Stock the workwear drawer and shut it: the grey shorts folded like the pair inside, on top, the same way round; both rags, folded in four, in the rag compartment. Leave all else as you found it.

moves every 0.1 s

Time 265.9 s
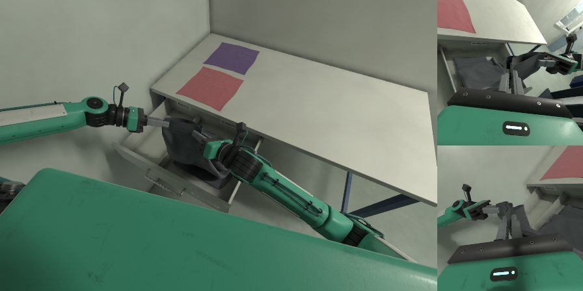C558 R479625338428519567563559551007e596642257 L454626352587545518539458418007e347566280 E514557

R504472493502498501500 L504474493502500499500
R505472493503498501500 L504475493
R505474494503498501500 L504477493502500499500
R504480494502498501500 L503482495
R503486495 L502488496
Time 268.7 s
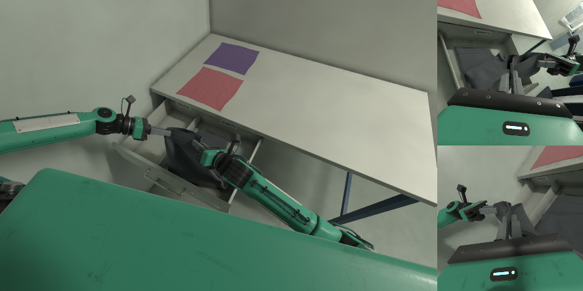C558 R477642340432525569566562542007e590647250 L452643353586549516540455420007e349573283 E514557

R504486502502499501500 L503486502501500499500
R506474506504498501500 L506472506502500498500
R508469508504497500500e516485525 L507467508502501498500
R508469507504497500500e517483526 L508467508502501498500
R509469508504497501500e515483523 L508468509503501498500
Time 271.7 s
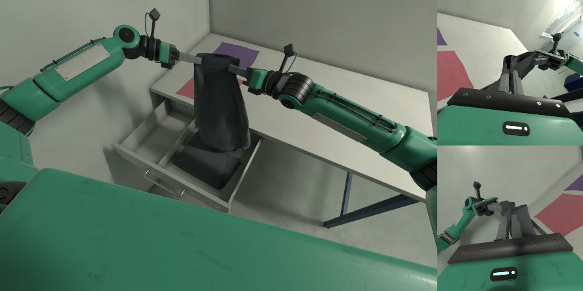C558 R509591377423510563559550564007e625591286 L484591390594533513525462411007e370583314 E514557

R506501503 L505500505
R506501503 L504501504
R505502502 L503502503
R504503501 L502503502
hold
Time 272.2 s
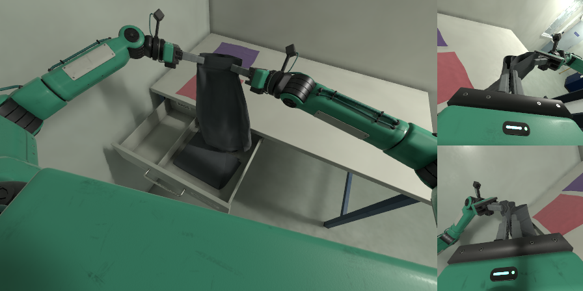C558 R511592380423510563559550564007e626589287 L486592393594533513525462411007e373584316 E514557

hold
hold
hold
hold
hold
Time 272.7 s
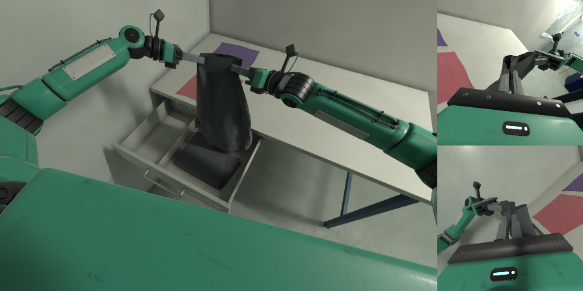C558 R511592380423510563559550564007e626589287 L486592393594533513525462411007e373584316 E514557

hold
hold
hold
hold
hold
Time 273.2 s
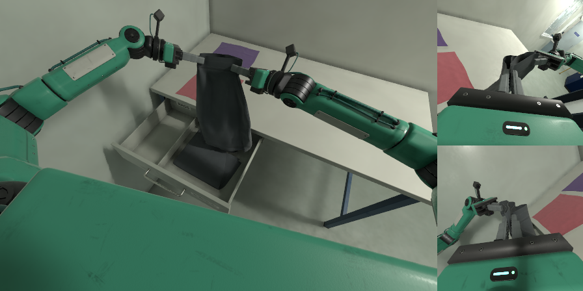C558 R511592380423510563559550564007e626589287 L486592393594533513525462411007e373584316 E514557

hold
hold
hold
hold
hold
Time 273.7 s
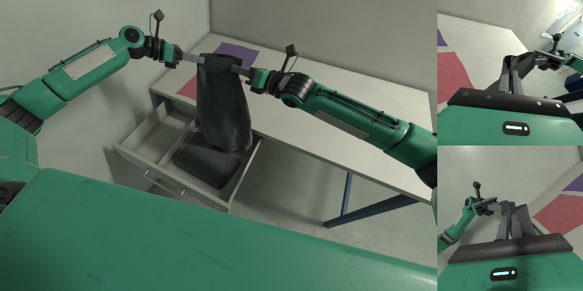C558 R511592380423510563559550564007e626589287 L486592393594533513525462411007e373584316 E514557

hold
hold
hold
hold
hold
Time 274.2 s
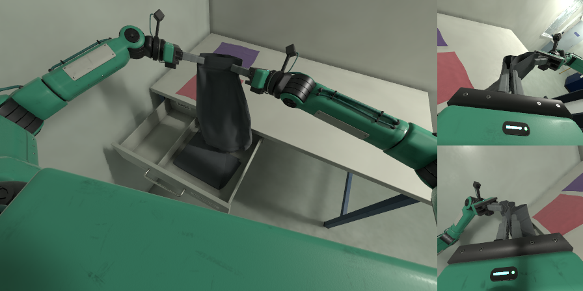C558 R511592380423510563559550564007e626589287 L486592393594533513525462411007e373584316 E514557

hold
hold
hold
hold
hold
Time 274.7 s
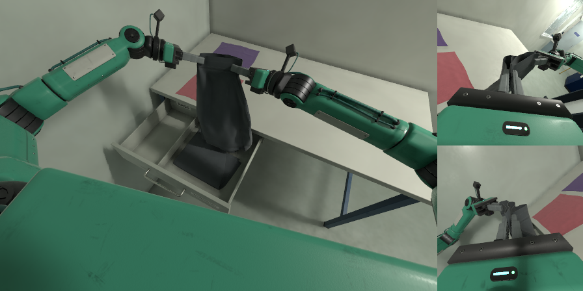C558 R511592380423510563559550564007e626589287 L486592393594533513525462411007e373584316 E514557

hold
hold
hold
hold
hold
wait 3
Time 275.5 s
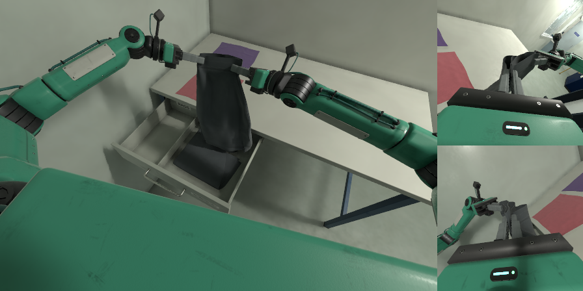C558 R511592380423510563559550564007e626589287 L486592393594533513525462411007e373584316 E514557

hold
hold
hold
R500507497501499500500 L499507498
R499515496 L498515497
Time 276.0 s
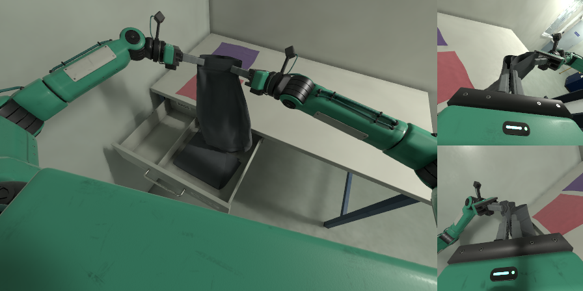C558 R511594380422510562558549565007e626589287 L486595393594533513525462411007e373585316 E514557

R498517495501500499500 L497517496e499505497
R497514493 L496514495
R495511491 L494510492500500499500
R493509489 L492507489
R490507486 L489506487
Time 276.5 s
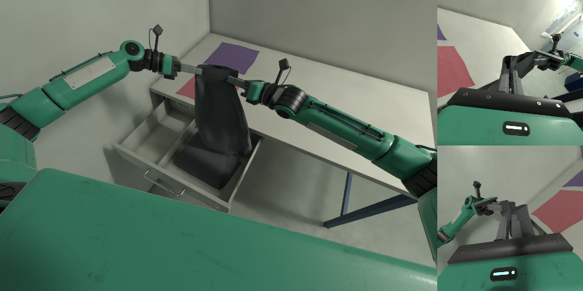C558 R508601376423511562559548565007e624597284 L483601389594532513525461411007e371587312 E514557

R488505483 L487505485
R487505482 L486504483
R487504482 L486503482
R487503482e492516495 L486503482
R487503481e492515495 L485503481500499501500
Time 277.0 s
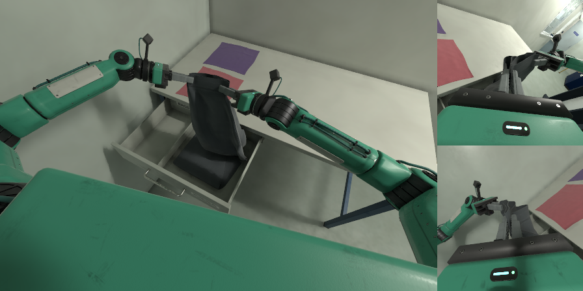C558 R500604368423511562559548565007e619608281 L476604381594532513525461411007e364585304 E514557

R486503481e489518494 L484502480
R485502480e487519493 L483501480
R484501479 L483501479500499500500
R484501479 L483501479
R485502479 L483501479501499501500
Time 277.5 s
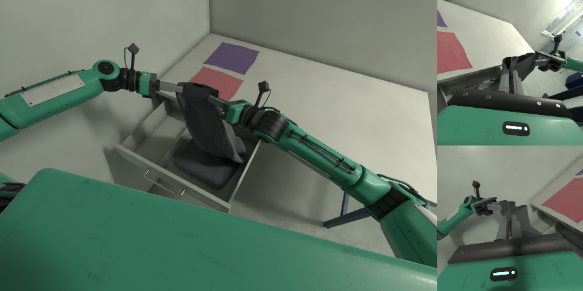C558 R492605358423510562559548565007e613619276 L467606371593533515527462412007e355580294 E514557

R485502480 L484501480
R486503481 L485502481
R487504483 L486504482500499500500
R488508484499500500500 L487507483499499501500
R489512484498501500500 L488511484499498502500
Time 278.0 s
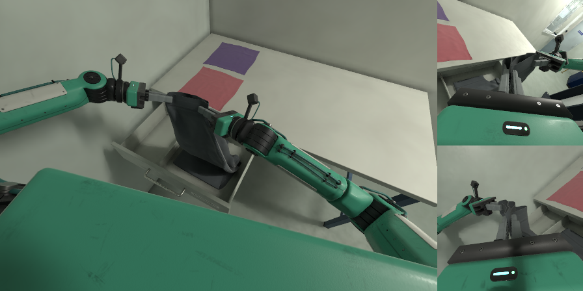C558 R484609349423511562559549564007e605629272 L459609362592534517530462412007e349571285 E514557

R490517485497501501500 L489516485499498502500
R491521486498501501500 L490520486499498502500
R492523488498501501500 L492522488498498502500
R494523490498502500500 L494522490498498502500
R496521492497502500500 L495521492498499503500
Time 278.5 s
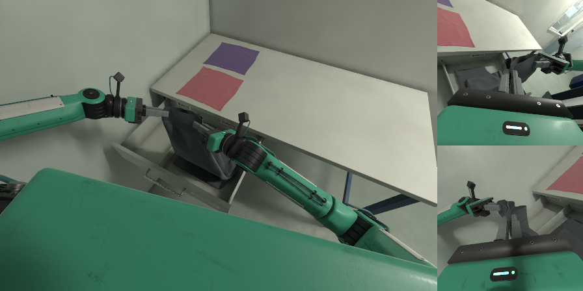C558 R479621343425514564561552560007e598638262 L455621356590538519535461415007e347567280 E514557

R497520494496502500500 L496520494497500503500
R498520495495503500500 L498519495497499502500
R498520495495503500500e491509488 L498519495497499503500
R498520494495503500500e492508489 L498519495496499503500
R499519495495503500500 L498519496496499503500
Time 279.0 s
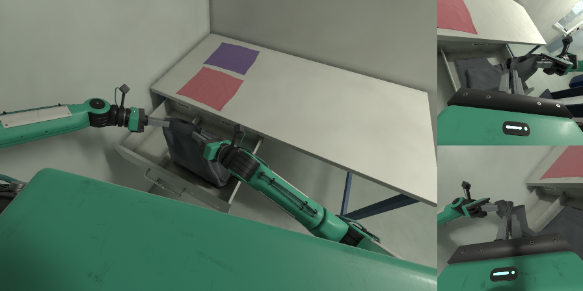C558 R478632341428520566563557552007e593644255 L453632354588544517538457418007e347570281 E514557

R499520496495503501500 L499520496497499502500e503506505
R500519497496503501500 L499519497497499502500
R501520498496503500500 L499519497497500503500
R501518498496503500500 L500518497497500503500
R501511498497502500500 L500511498
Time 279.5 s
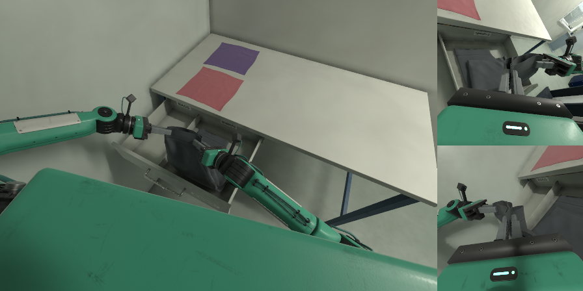C558 R477643340431524568566561544007e588648248 L453643353586548516540454421007e349574283 E514557

hold
hold
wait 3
L499498499
R501498499
hold
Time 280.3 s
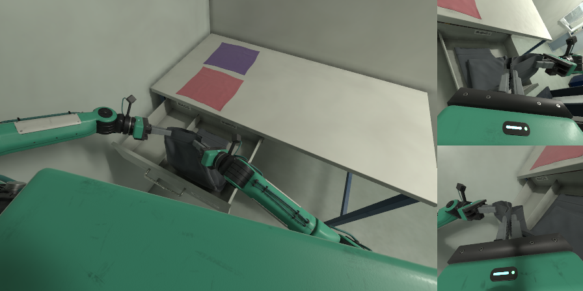C558 R477643340431525568566562543007e588648248 L452643353586549516540454421007e349574283 E514557

hold
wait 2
R505506507496502500500 L505506508497499503500
R510514515492504500500 L510514517495497506500
R513518520491505500500 L512518521495497507500
R513519519491505500500 L512519519495497507500
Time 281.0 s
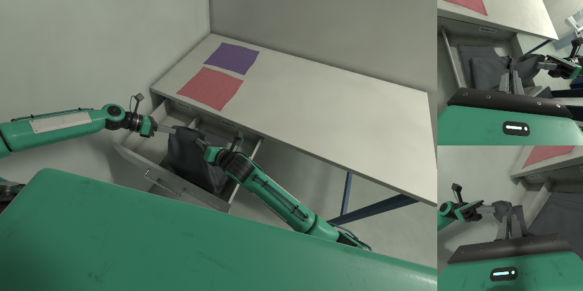C558 R480648346435531569568565535007e587647250 L456648359582555515545453424007e353580288 E514557

R512518518491504500500 L511519518495497507500
R511518517491504500500e501495515 L510519518495497507500
R511519517491504500500 L511519518495498507500
R512520517491503500500 L511520517495498507500
R512520517491503500500 L510520517495498506500
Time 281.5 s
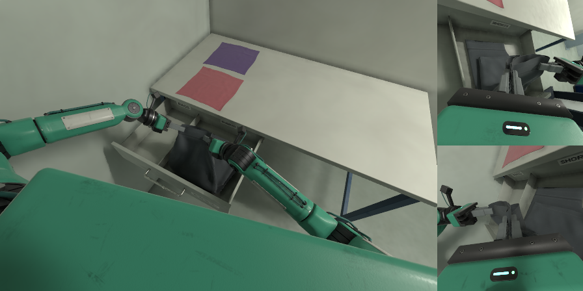C558 R486659356439543567570569519007e588645257 L461659370574566512554451431007e361589299 E514557

R511520517491503500500 L510520517495498506500e521511523
R511520516491502501500 L510520516495498507500
R511520516492502501500 L510520517495498507500
R511520515492503500500 L509521515495498507500
R510519514492503500500 L509519515496498507500
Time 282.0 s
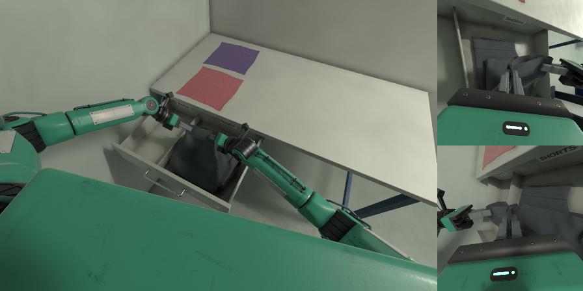C558 R491671366442553562570572504007e587641264 L466671379566575507562451438007e373594310 E514557

R510519513492502499500 L508519514496498507500
R510520514492502499500 L509519514497498506500
R510520514493502499500e497489518 L509520514497498506500
R509520513493502499500 L508520514497499507500
R509519512493501499500 L508519514497499507500
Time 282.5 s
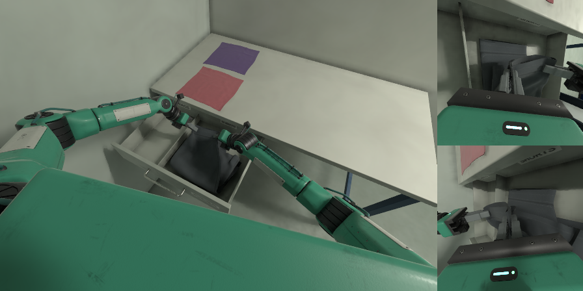C558 R496682374445562556571570491007e586636272 L471682387557582503569454444006e386600319 E514557

R509519511493501499500 L507519511497498507500
R508518510493502499500 L506518510497498507500
R506517507493502498500 L505516509498499506500
R506516506494501498500 L505515507499499505500e523504510
R505515505496501499500 L504514506499499504500e520504508
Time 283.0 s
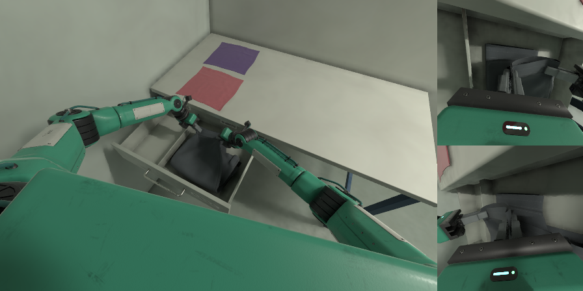C558 R499693379448570549572567481007e581633279 L474693393548588500575459448006e398603325 E514557

R505514505497501499500 L504513506500499503500e520506507
R505513505497501498500 L504512505500499503500
R504511504 L503511505
R504512503498501499500 L502511504500500502500
R504512502497501499500 L502511502499500503500
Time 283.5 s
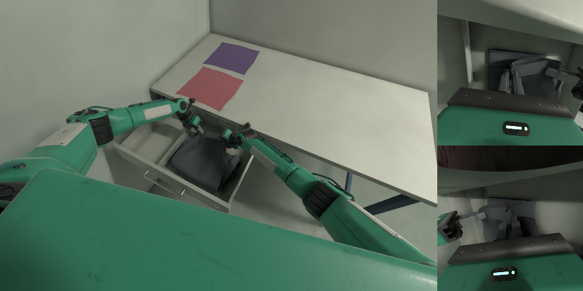C558 R501701382450573546573564477007e576631282 L476700396544590499577462449006e407607327 E514557

R503510501497501499500 L501509501499499503500
L501505501500499502500
R501500499
R501499499500500499500
hold
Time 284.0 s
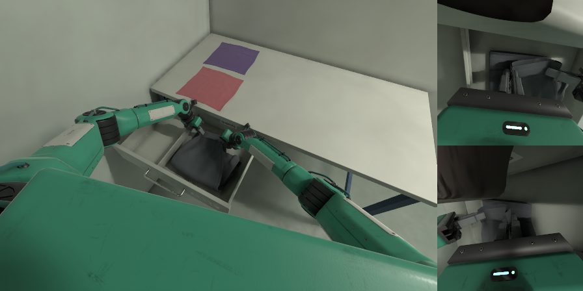C558 R501704383451575544574563475007e573630283 L477703397542591498578463449006e411608328 E514557

hold
R501499498 L499499499
R502500498500500499505 L499500499501500501505
R503501498499501499500 L499501500
R502500498499501499507 L499501500501500501506
R502499498 L499500500501499502500
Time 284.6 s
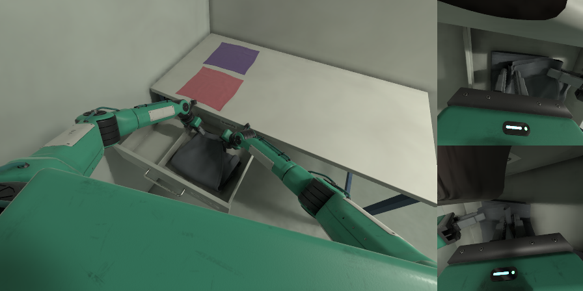C558 R502704383452576544574562474018e573630283 L476704397541591499578465449018e411608328 E514557

R503500497499500498507 L499499499501499502505
R503500497 L499498500
R504501497 L498499500501500501500
R507501496499501498500 L497499501501500502500
R510501494498501497500 L495498502502499504500
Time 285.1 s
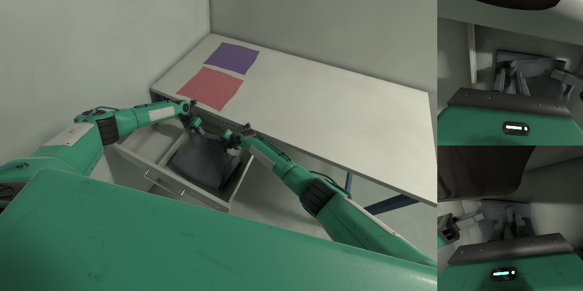C558 R504704382454577544575560473025e575630283 L475704398538592501580468449023e410607328 E514557

R511500493498500497500 L494497503502499504500
R512499492499500497500 L492497504502499504500
R512498492499501497500 L492497503502499504500
R511496493498501497500e511497499 L493496503503499504500
R509492493498501497500e510496503 L493493501502499503500
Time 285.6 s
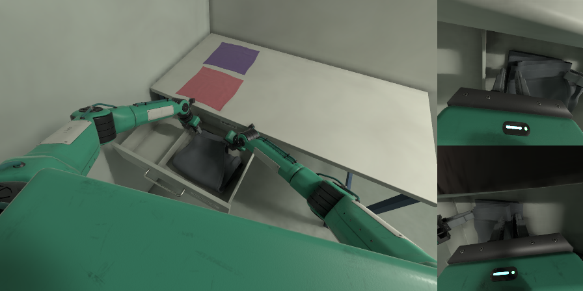C558 R509704379459581542578555470025e580631282 L470703400531595506583476450023e408605329 E514557

R507488493498501496500 L493489500501500502500
R506484492497501495500 L494484498
R504479491497501494500 L495480497501500501500e489487503
R505477490497501494500 L493478496501499502500
R506476489497501495500 L494476496501499502503
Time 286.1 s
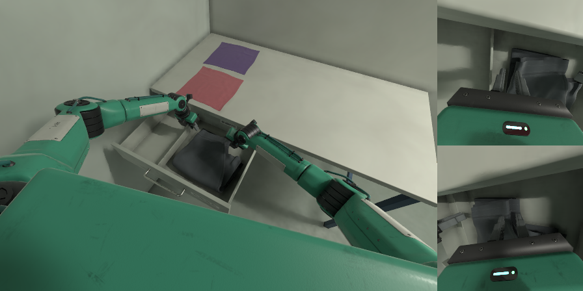C558 R512695375468587538583545466025e587628282 L467695400528596508584479450023e401598329 E514557

R507474489497501495500 L493476496
R508474489496501494503 L493474497499500501500
R508473488495501494500 L493473496
R509471486495502494500 L493471496499500501503
R511469486496502494500e513487507 L492469496500500502500
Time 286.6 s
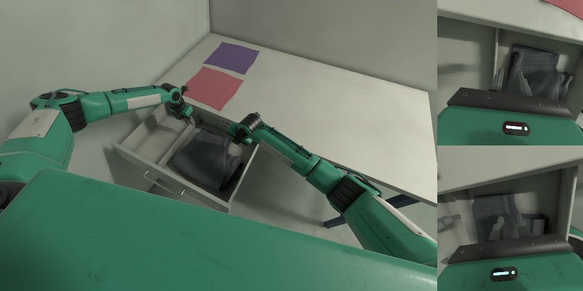C558 R517681369479592532586533461028e593625283 L463681398526596507585481451029e393591328 E514557

R512467485496501495503 L493467495
R513465485495501495500 L493465495499500501500e488482499
R512464484495501494500 L492463496499500501504e489480500
R513462483495501494500 L492461496499500502500
R513464484496501494500 L492463495
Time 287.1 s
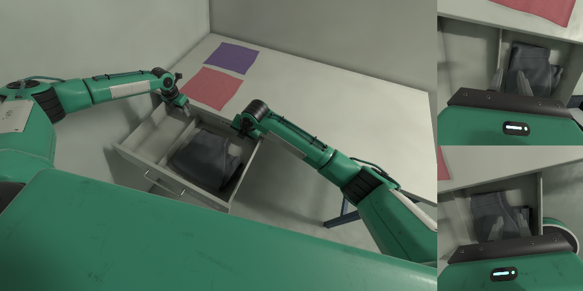C558 R523662361490596525588521457031e600617287 L458662396524597507585483451033e385581327 E514557

R508476490497501497500 L495476497
R503491495 L499491498
hold
hold
hold
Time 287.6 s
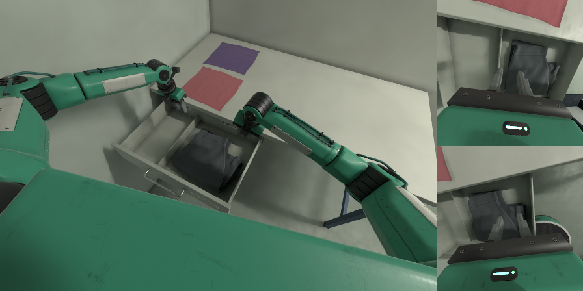C558 R525656358493597523588517456031e601615288 L457656396523597506585483451033e383578326 E514557

hold
R496498492500497499503 L501498494502507501500
R491497486499494498504 L502497489503515501503
R489497483499492498500 L502496486503518502500
R490497482498492498500 L502496486503518502500
